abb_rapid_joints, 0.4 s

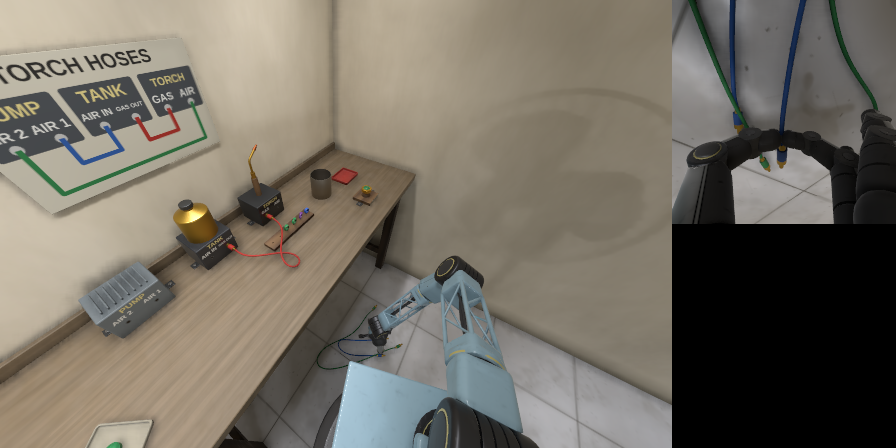R joints 11 104 24 96 42 -40 -75, 502 112 59, 15 -9 -98, 94 33 11, 0, tips 0 -15 158, 30 107 171, 0 7 161, -30 93 177. Torso joints 259. Base. Head 15 45. Camera 19 225 1413, 68 19 -71, 27 -96 0
MoveAbsJ [10.5,104.1,24.5,95.9,42.4,-40.5,-75.4], vmax, fine, tool0;
g_MoveTo 0.0;
Set_thumb [0.0,-15.1,158.0];
Set_index [30.3,106.6,171.1];
Set_middle [0.0,6.6,161.4];
Set_ring [-30.3,93.2,176.6];
Set_torso [258.9];
Set_base [0.0,0.0,0.0];
Set_head [15.4,45.0];

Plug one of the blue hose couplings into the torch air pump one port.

MoveAbsJ [19.5,97.6,23.1,105.4,32.0,-37.1,-75.3], vmax, fine, tool0;
Set_thumb [0.0,-4.0,152.1];
Set_index [30.3,99.5,174.5];
Set_middle [0.0,-11.4,149.4];
Set_ring [-30.3,94.2,176.6];
